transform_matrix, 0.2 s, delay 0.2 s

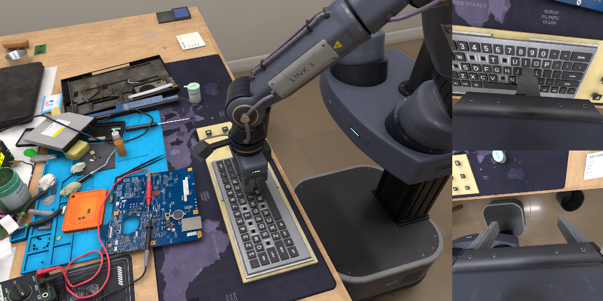R 391 -318 305, 0 0 -100, 0 -100 0, 110. L 499 167 34, 0 0 -100, 0 -100 0, 0. Base. Camera 634 619 596, -15 -71 -69, -97 26 -6
right matrix: 1.000 0.000 -0.001 0.391 0.000 -1.000 0.001 -0.318 -0.001 -0.001 -1.000 0.305; gripper: 0.110
left matrix: 1.000 -0.001 0.002 0.499 -0.001 -1.000 0.000 0.167 0.002 0.000 -1.000 0.034; gripper: 0.000
base: 0.000 0.000 0.000

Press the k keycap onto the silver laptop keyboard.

right matrix: 1.000 0.000 -0.001 0.392 0.000 -1.000 0.001 -0.318 -0.001 -0.001 -1.000 0.305
left matrix: 1.000 -0.001 -0.002 0.498 -0.001 -1.000 0.001 0.167 -0.002 -0.001 -1.000 0.022
